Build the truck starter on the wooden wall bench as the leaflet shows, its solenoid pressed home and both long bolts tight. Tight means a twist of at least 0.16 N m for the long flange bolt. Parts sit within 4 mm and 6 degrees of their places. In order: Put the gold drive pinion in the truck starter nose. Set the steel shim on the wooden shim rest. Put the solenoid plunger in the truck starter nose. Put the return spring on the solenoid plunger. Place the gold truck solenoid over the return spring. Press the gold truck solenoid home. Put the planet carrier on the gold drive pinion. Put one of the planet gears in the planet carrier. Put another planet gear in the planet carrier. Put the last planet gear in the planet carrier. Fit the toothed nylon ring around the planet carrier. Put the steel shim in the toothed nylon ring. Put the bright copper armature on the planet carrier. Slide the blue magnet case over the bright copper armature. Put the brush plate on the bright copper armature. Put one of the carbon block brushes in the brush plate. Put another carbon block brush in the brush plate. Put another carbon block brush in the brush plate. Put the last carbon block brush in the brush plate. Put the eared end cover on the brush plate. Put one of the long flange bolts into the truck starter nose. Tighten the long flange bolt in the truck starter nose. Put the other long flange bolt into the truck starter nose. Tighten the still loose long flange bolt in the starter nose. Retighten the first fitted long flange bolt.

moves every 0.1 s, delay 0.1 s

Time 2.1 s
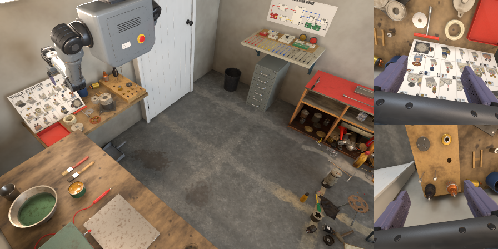C545 R353735681500600500435500424094e418686619 L283735588500600500435500424094e344689522

hold
R500502500 L500502500
R500508500e500508500 L500509500e500508500
R500516500e500517500 L500517500e500517500
R500523499e500522500 L501523499e500522500
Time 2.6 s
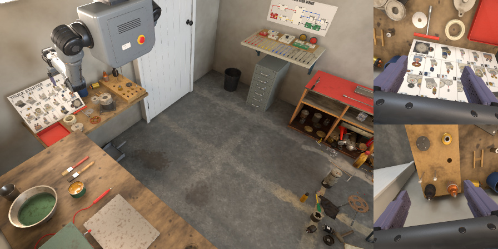C545 R353739681500600500435500424094e418690619 L283739589500600500435500424094e344693522

R500526500e500521500 L500526500e500522500
R500525500e500521500 L500524500e500521500
R500521500e500521500 L500521500e500521500
R500519500e500521500 L500519500e500521500
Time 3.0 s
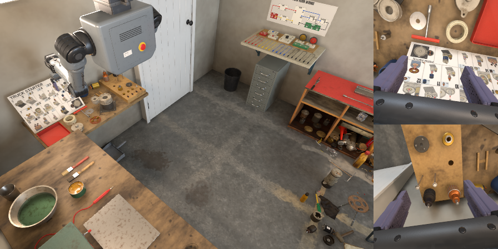C545 R353749681500600500435500424094e418697619 L283749588500600500435500424094e344700522

R500520500e500521500 L500520500e500521500
R500519500e500521500 L500519500e500520500
R500514500e500520500 L500514500e499520500
R500506500e500512500 L500506500e499512500
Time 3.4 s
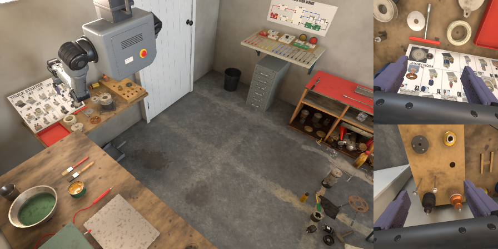C545 R353758681500600500435500424094e418708619 L283758588500600500435500424094e344711522

Le500503501
hold
L500501500
hold
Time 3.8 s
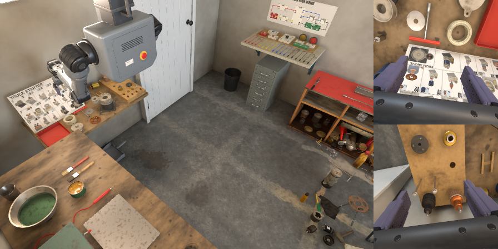C545 R353758681500600500435500424094e418709619 L283758588500600500435500424094e344712522

R500502499500500500460 L501501498500499500500
R502512492500497500460 L508502488500494500500
R504525482500495500460 L517504475500489500500
R507536473500493500500 L524506465500485500500
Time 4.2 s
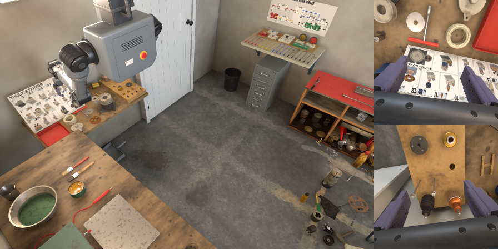C545 R353761679500600500438500422094e419710618 L285758585500600500440500420094e346713520

R507539472500492500500 L527507461500482500500
R506540472500491500460 L528506461500481500500
R506540472500491500467 L528506461500482500500
R506535475500493500500 L527507461500482499500
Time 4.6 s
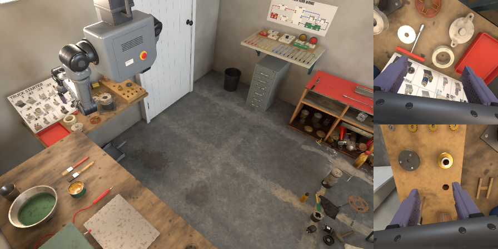C545 R356778667500600500448500415050e424715610 L297761568499600501464500407094e357720505

R505527480501494500500 L527507460499481499500
R503518487501496500500 L527506461499481500500
R502512491500497500500 L527506460500482500500
R501507495 L527506461500482500500
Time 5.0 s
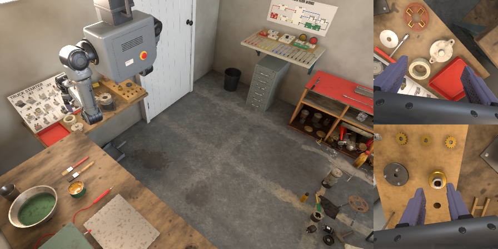C545 R358789659500600501455501411038e429717605 L309764551500600500492500400094e369721488

R501505497 L527507461500482500500
L527507461500482499500
L526506462499482499500
L522505468499485500500
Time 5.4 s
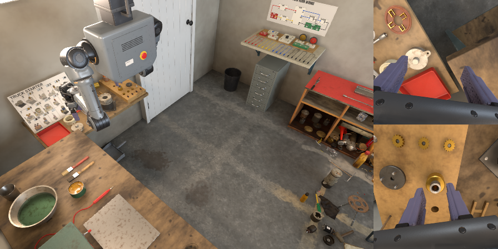C545 R358791658500600501456501410038e429717604 L323767531500600500523500403094e387716469

L517504475500489500500
L510502486500494500500
hold
R499500500
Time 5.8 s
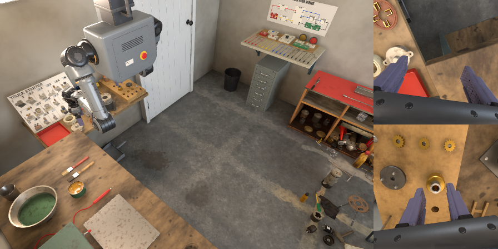C545 R359791658500600501456501410038e429717604 L328768524500600500534500406094e394713465

L499500501500500500500
hold
hold
R500508500
R501516501499499500500
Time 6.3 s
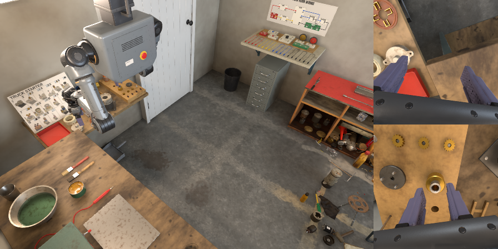C545 R358792658500600501456501410038e429717604 L327768524500600500534500406094e394713464

R501515501
R500510501
R500505500
R500502500
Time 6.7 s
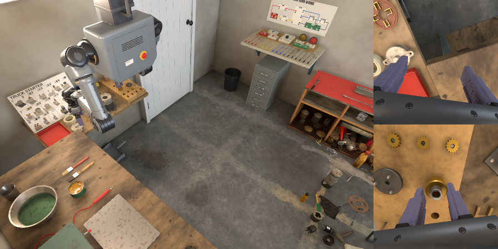C545 R359797658500600500456500410038e428717605 L327768524500600500534500406094e393713464

hold
R500500500500500500462
hold
hold
hold
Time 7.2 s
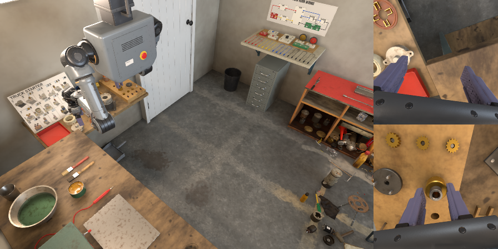C545 R359797658500600500456500410038e427717605 L327768524500600500534500406094e393713464

hold
hold
hold
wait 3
R500491500
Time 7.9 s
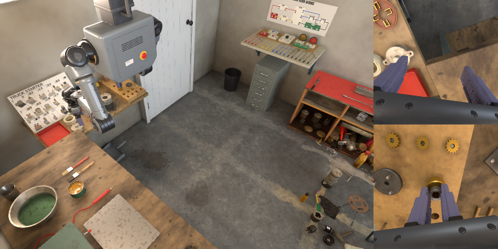C545 R359797658500600500456500410021e428717605 L327768524500600500534500406094e393713464

R499482498
R496477492500499501500
R492475482500497500500
R488471471500496500500
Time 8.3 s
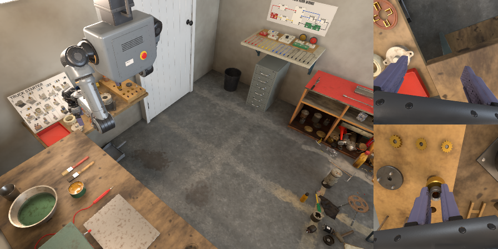C545 R358790655500600500457500410021e429717603 L328768524500600500534500406094e393713464

R484468464500495500500
R484470459500495500500
R483473457500495500500
R482480454499494500500
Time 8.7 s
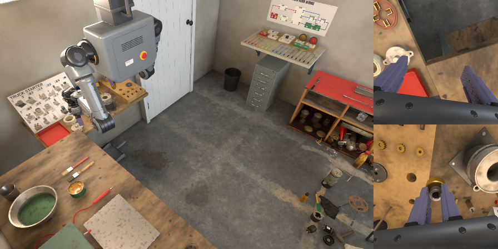C545 R350775636500600500465500406021e432719597 L328768524500600500534500406094e393713464

R480488453499494500500
R481496456500495500500
R485501463500496500500
R490502474500497500500
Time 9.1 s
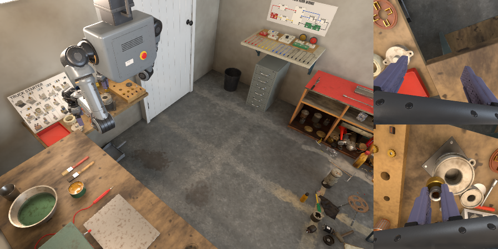C545 R343773617500600500473500404021e430719593 L327768524500600500534500406094e393713464

R493501484
R495500491
R497500494500499500500
hold
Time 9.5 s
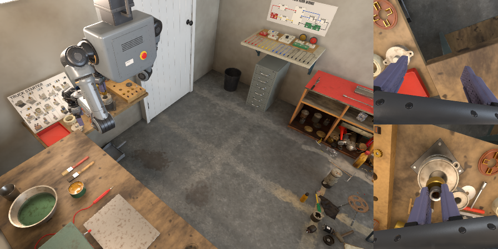C545 R340773612500600500474500403021e429719593 L327768524500600500534500406094e393713464

hold
hold
hold
R499501499
R499504499499501499500
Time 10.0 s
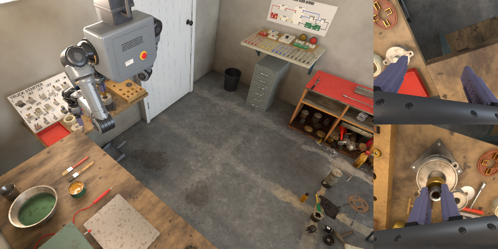C545 R340774612500600500475500403021e429719593 L328768524500600500534500406094e393713464

R499505499
R499505500
R500507500
R500510500
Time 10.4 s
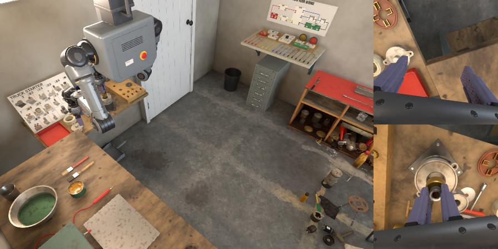C545 R340777611501600499474500403021e428718592 L328768524500600500534500406094e393713464

R500513500
R500515500
R500516500
R500516500
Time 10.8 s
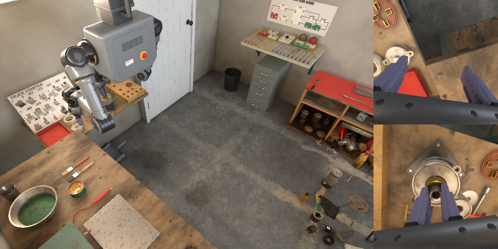C545 R340784611501600499474500403021e427718592 L328768524500600500534500406094e393713464

R500513500
R500509500
R500504500
hold
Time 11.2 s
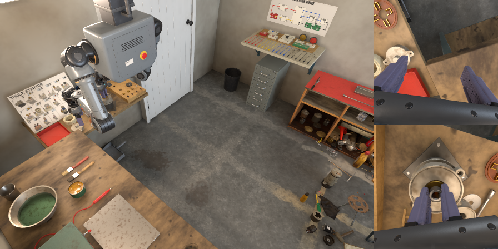C545 R340788611501600499474500403021e427718592 L327768524500600500534500406094e393713464

hold
hold
R500500500500500500510
R500500500500500500509
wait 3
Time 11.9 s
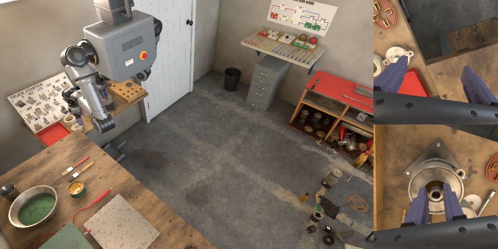C545 R340788611501600499474500403030e427718592 L327768524500600500534500406094e393713464

hold
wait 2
R500493500500500500540
R500486500500499500540
R502483500500499500540
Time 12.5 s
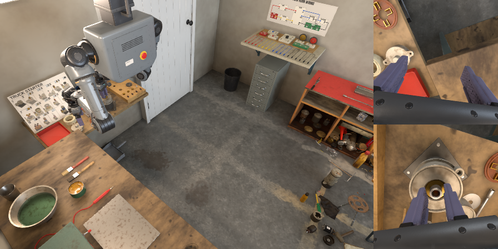C545 R340785611501600499474500403030e427718592 L327768524500600500534500406094e394713464

R505482499500497500540
R515488497500491500539
R526496495500486500500
R532501493500483500500
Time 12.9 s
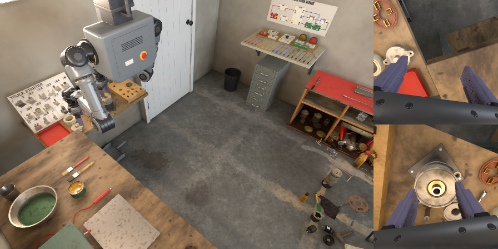C545 R347780610501600499487500401076e435720591 L327768524500600500534500406094e394713465

R532502492499481500500
R532502492499481500500
R533501493500481500500
R533501493500481500500
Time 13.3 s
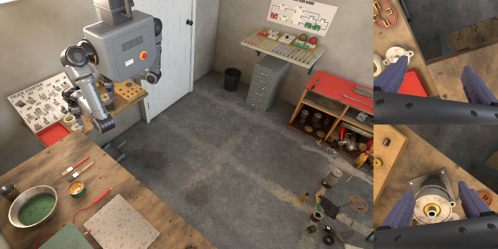C545 R361780607501600499516499401076e449721587 L327768524500600500534500406094e394713465

R533502493499482500500
R532502492499482500500
R532501492500481500500
R532501493500481500500
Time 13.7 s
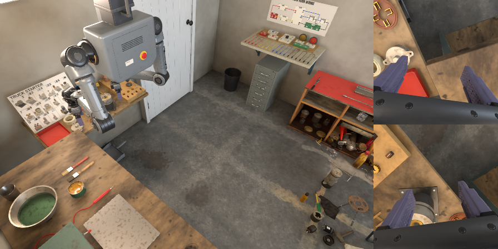C545 R376781603501600499543499410076e462720582 L327768524500600500534500406094e394713465

R533501493500482500500
R533501493499482500500
R533501493499481500500
R532502492500481500500
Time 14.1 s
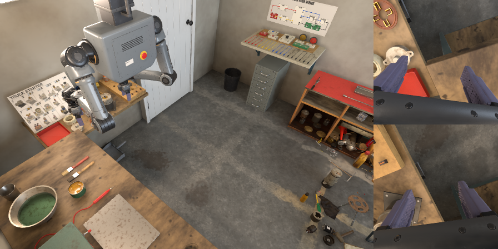C545 R390781600501600498567498426076e475717577 L327768524500600500534500406094e394713465

R532502492500482500500
R532501493499482500500
R531501493499482500500
R526501494500486500500
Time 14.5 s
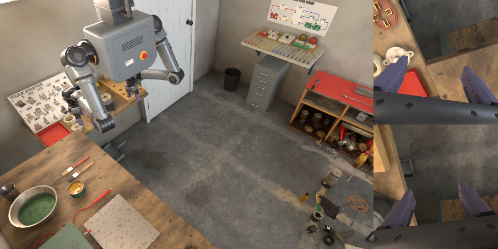C545 R404782597501600498585498448076e487712575 L327768524500600500534500406094e394713465

R519501496500490500500
R509500498500494500500
R502500499
hold
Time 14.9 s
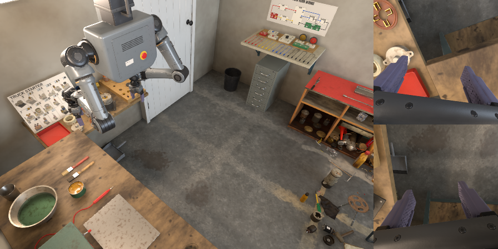C545 R409782596501600498590499457076e492709576 L327768524500600500534500406094e394713464

hold
hold
B504503500
B510509500
B518515500
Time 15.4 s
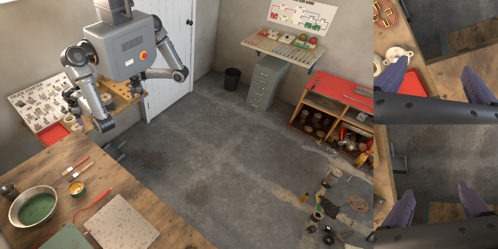C545 R409782596501600498590498457076e491709576 L327768524500600500534500406094e393713464

B525521500
B532527500
B538532500
B542536500
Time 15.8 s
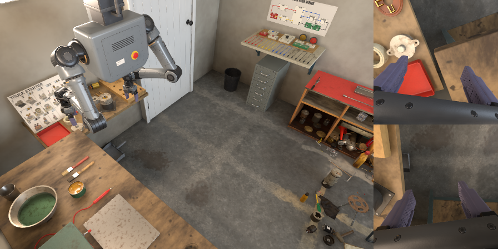C545 R393782596501600498590498457076e472709576 L311768524500600500534500406094e373713464

B546539500
R500500500 B549541500
B551542500
B551543500
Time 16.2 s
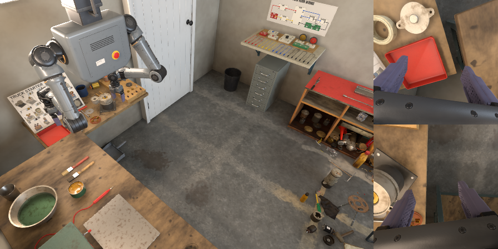C545 R365782596501600498590498457076e444709576 L283768524500600500534500406094e345713465

B551543499
B549542499
B547540500
B544537500
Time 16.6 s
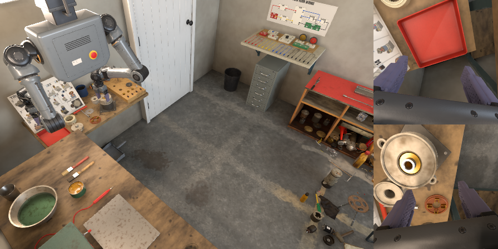C545 R336782596501600498590498457076e415709576 L253768525500600500533500406094e316713465

B540533500
B534529500
B528524500
B522518500
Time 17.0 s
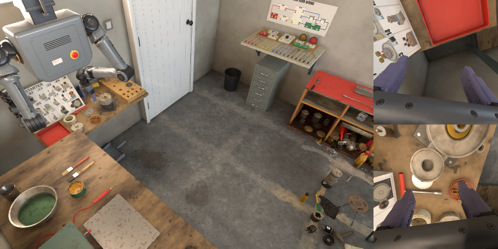C545 R315782596501600498590498457076e399709576 L233768525500600500533500406094e300713465

B515512500
B507506500
hold
hold
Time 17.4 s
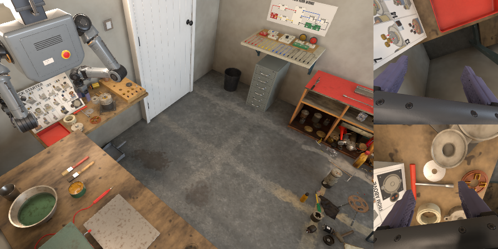C545 R306782596501600498590498457076e389709576 L224768525500600500533500406094e290713465

hold
hold
hold
hold
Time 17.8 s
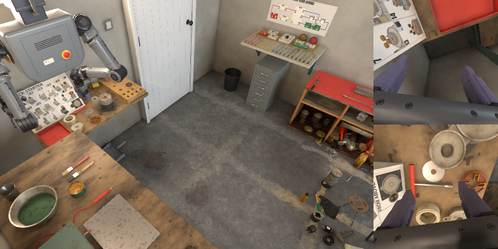C545 R307782596501600498590498457076e390709576 L225768525500600500533500406094e291713465

R499514500
R498530499
R499538501
R499539500
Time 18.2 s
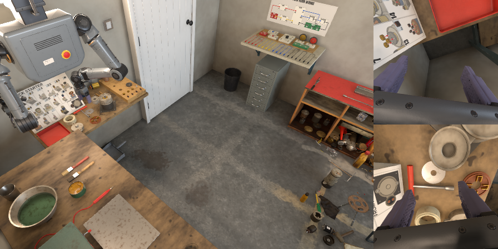C545 R306789596501600498590498457076e390710584 L225768525500600500533500406094e291713465

R499534499
R499525500500499501500
R500517500
R500511500
